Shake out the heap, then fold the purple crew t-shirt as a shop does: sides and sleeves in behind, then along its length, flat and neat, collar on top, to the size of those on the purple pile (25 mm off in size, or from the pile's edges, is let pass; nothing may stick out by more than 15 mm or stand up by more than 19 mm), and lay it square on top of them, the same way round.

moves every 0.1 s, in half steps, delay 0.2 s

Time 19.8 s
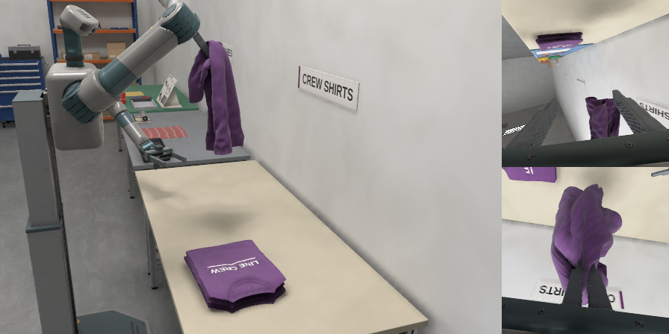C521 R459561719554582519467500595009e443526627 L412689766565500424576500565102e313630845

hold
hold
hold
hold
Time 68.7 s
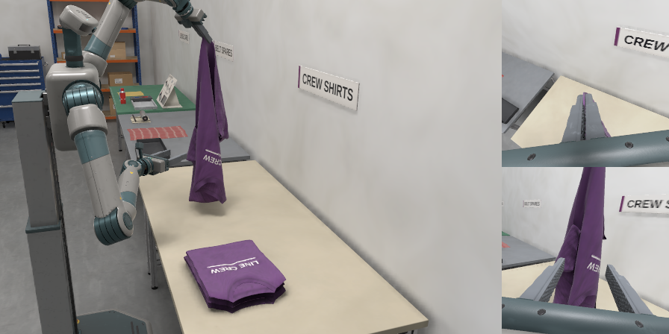C521 R423662716552500585585500448078e394678576 L453551771545568558580499440003e360503789

hold
hold
hold
hold
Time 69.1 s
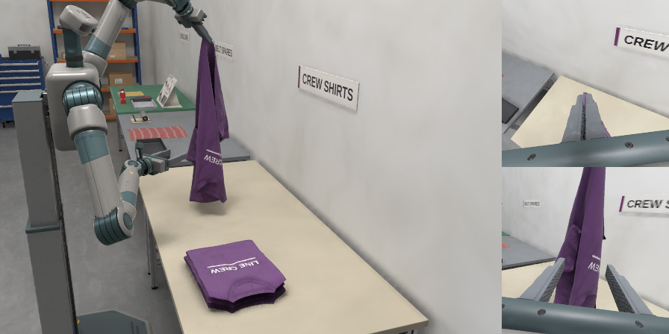C521 R423662716552500585585500448078e394678576 L453551771545568558580499440003e360503789

hold
hold
hold
hold
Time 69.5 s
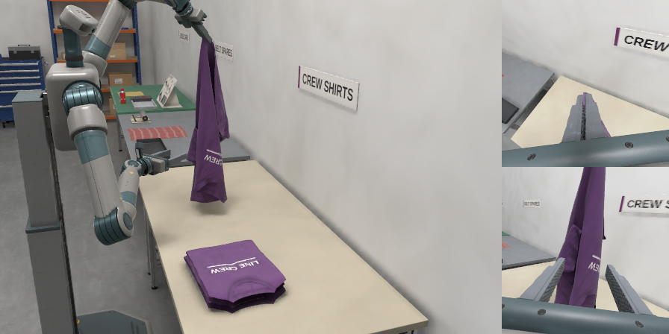C521 R423662716552500585585500448078e394678576 L453551771545568558580499440003e360503789

hold
hold
hold
hold
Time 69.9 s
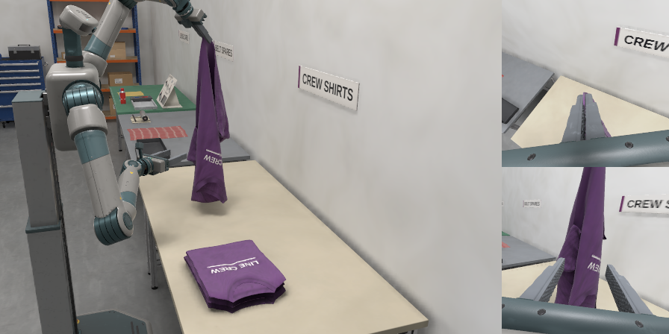C521 R423662716552500585585500448078e394678576 L453551771545568558580499440003e360503789

hold
hold
hold
hold
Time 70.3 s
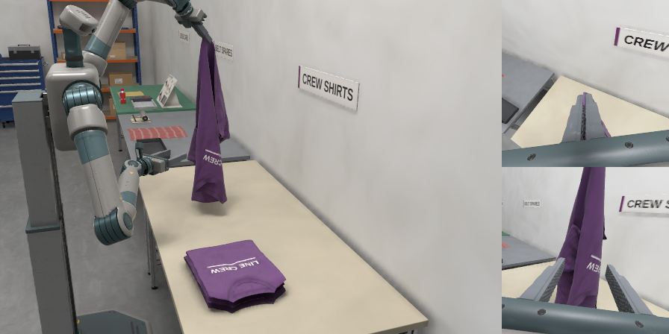C521 R423662716552500585585500448078e394678576 L453551771545568558580499440003e360503789

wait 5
R509494504500500500497
R524492507500498500493
R545486511500494500500
R563484515500492500496
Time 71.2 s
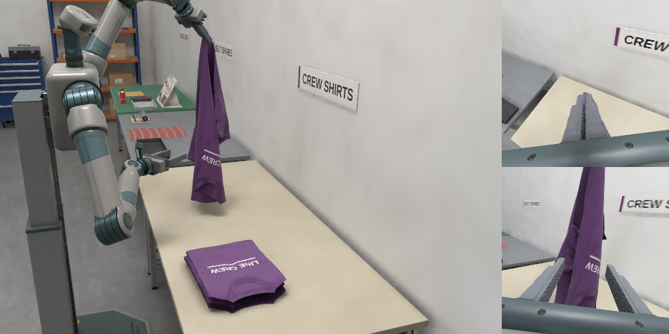C521 R424662716552500585585500448075e394678576 L453551771545568558580499440003e360503789

R576480517500490500500
R581480519500492500496
R581478519500490500500
R581478519500490500497
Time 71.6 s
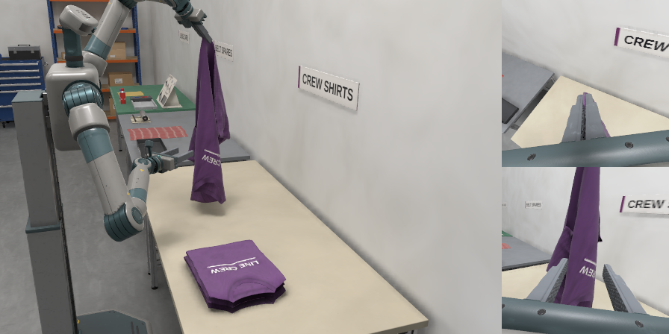C521 R433660719549500587587500451067e404673576 L453551771545568558580499440003e360503789

R581478519500490500500
R579480518500492500500
R566482516500494500500
R550486511500494500500
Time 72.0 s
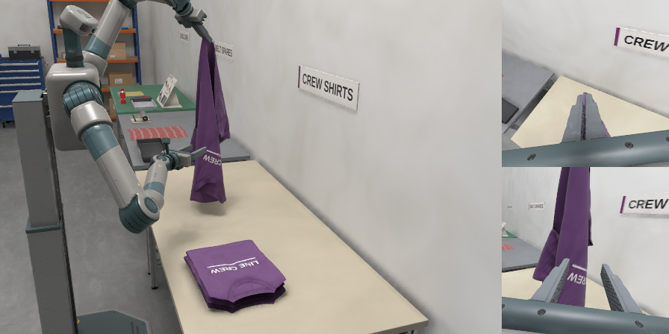C521 R447657722544500590590500456060e416666577 L453551771545568558580499440003e360503789

R529490507
R511494503500498500497
R501498502
hold
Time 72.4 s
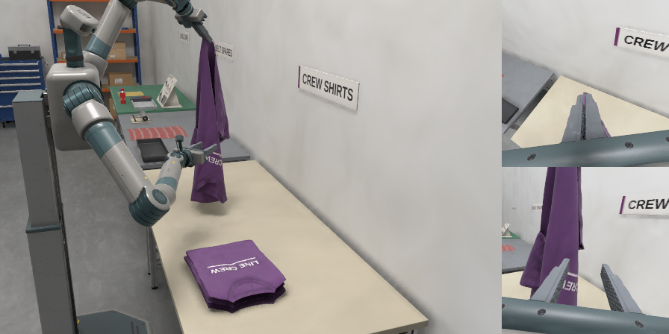C521 R456654724541500591591500459060e423660578 L454551771545568558580499440003e360503789

hold
hold
hold
hold
hold
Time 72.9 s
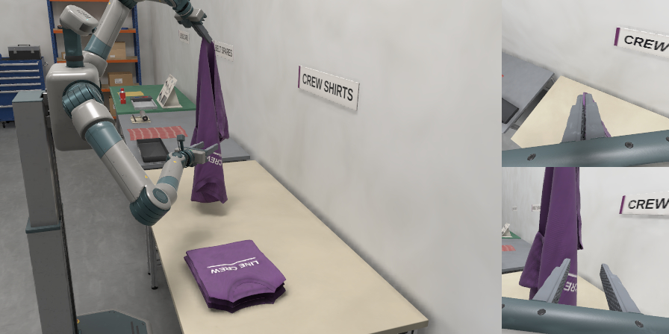C521 R457654724540500591591500460057e423660578 L453551771545568558580499440003e359503789

hold
hold
R497498502
R495498503
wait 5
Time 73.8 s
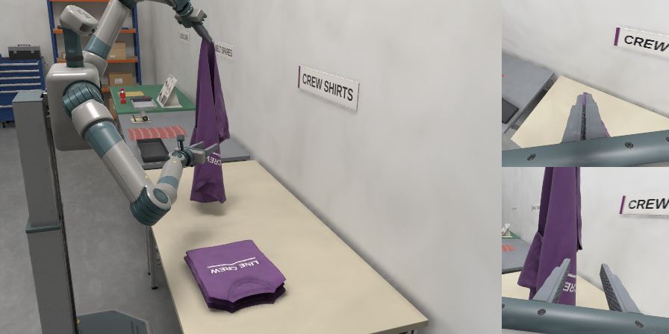C521 R457654724540500591591500460057e423660578 L453551771545568558580499440003e360503789

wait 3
R499496507
R502496512500498500496
R505494522500494500500
R509492529500492500497
R511492535500490500500
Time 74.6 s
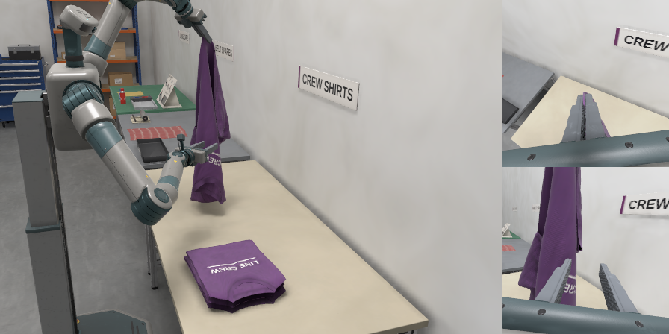C521 R457654725540500592592500460053e424660579 L453551771545568558580499440003e360503789

R513490541500492500496
R512492542497490499500
R513492541497490499496
R513490541499490498500
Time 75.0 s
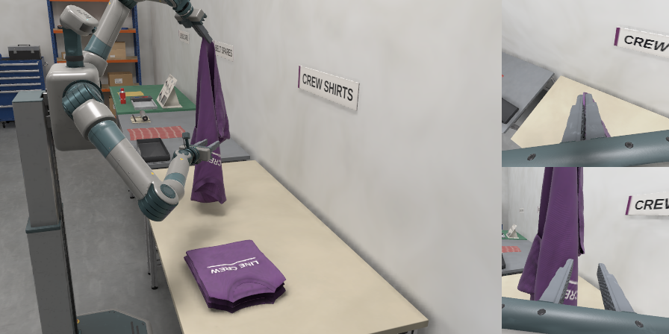C521 R459653731535499594594501465046e429659583 L453551771545568558580499440003e360503789

R512492542500490500500
R512490542500492500500
R512492542500492500500
R510494543
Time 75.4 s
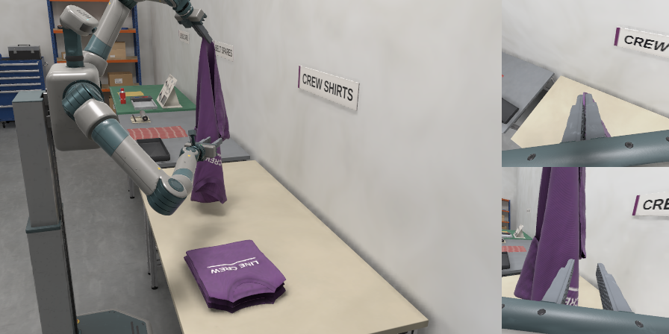C521 R462652738530500595595500470042e434656588 L453551771545568558580499440003e359503789

R510496543500496500497
R510498543500500500497
R508498544498500501497
R508498544
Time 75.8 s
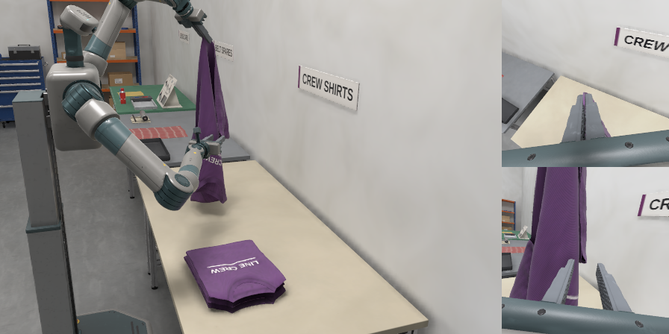C521 R464651745527500596596500473039e439655594 L453551771545568558580499440003e359503789

R508496544
R509498541
R507498537
R506500531
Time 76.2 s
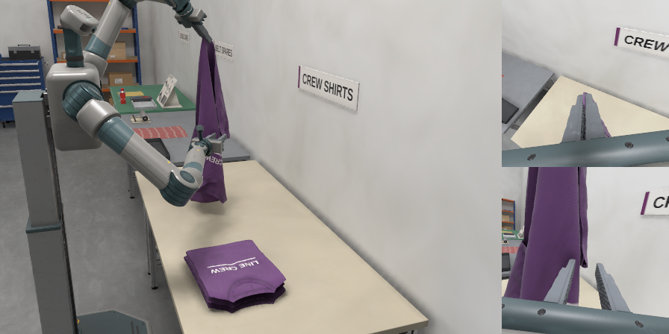C521 R466651752527500596596500473039e442654601 L453551771545568558580499440003e359503789

R502498524
R502498515
hold
hold
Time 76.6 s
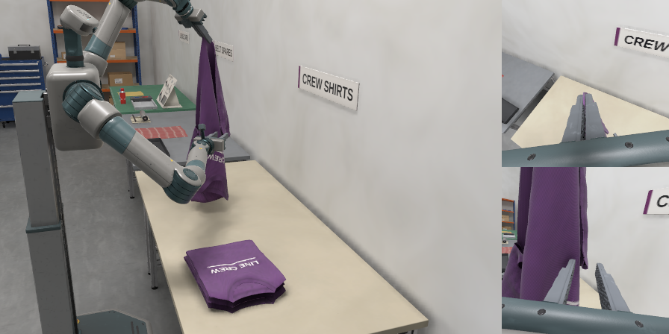C521 R467651757527500596596500473039e444654607 L453551771545568558580499440003e359503789

hold
hold
hold
R504498491
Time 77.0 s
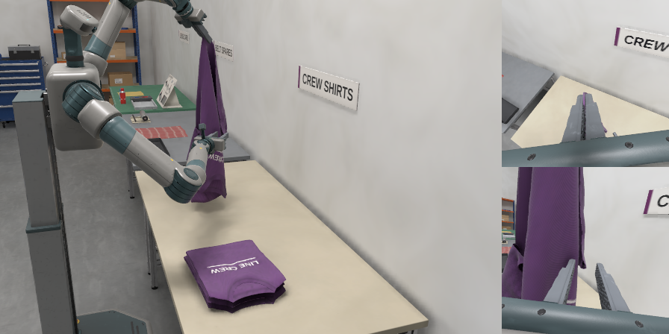C521 R468651757527501596596500473039e444654608 L453551771545568558580499440003e359503789

R511498487
R516498505
R517498530
R516498553
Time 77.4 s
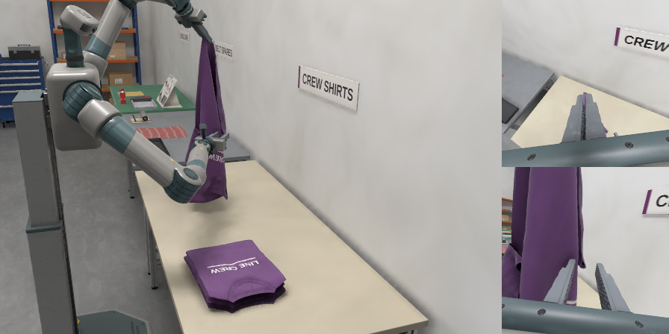C521 R469651756527501596596500473039e444654607 L453551771545568558580499440003e359503789

R515498560
R509498545
hold
R498498508
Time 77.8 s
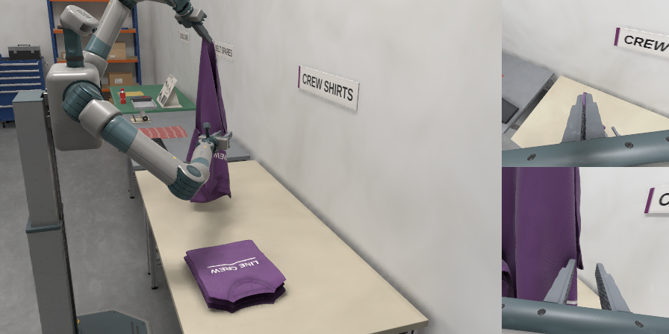C521 R472651764527500596596501473039e446654613 L453551771545568558580499440003e359503789

hold
hold
R499498498
hold
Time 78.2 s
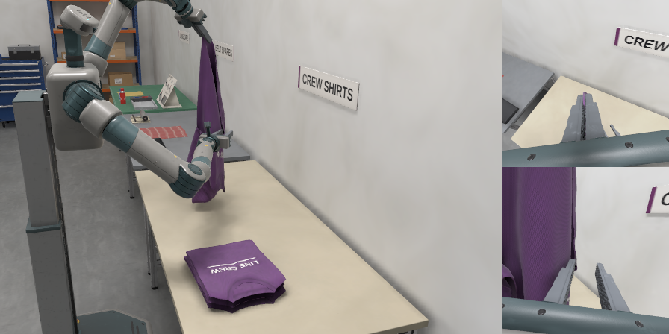C521 R472651766527500596596500473039e447653616 L453551771545568558580499440003e359503789

hold
R499498498
R499498498
hold
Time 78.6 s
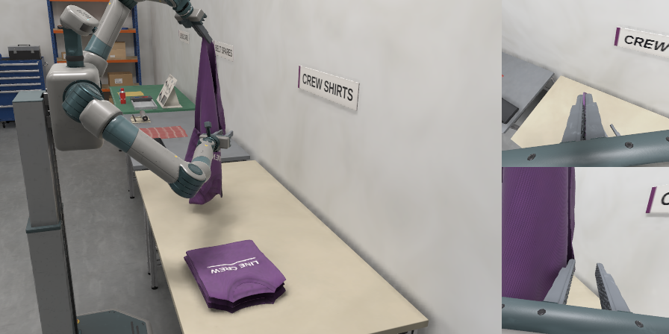C521 R472651766527501596596500473039e447653616 L453551771545568558580499440003e359503789

R499498498
hold
hold
hold
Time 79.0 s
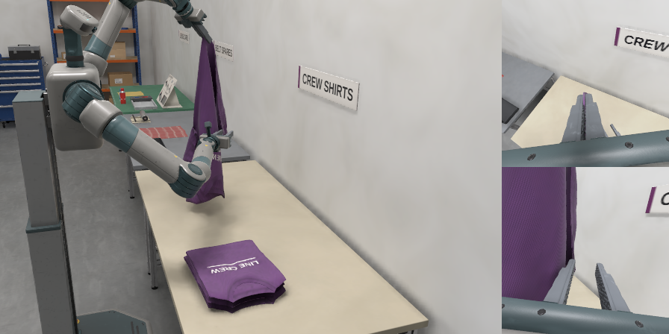C521 R473651766527500596596500473039e447653616 L453551771545568558580499440003e359503789

hold
hold
hold
hold
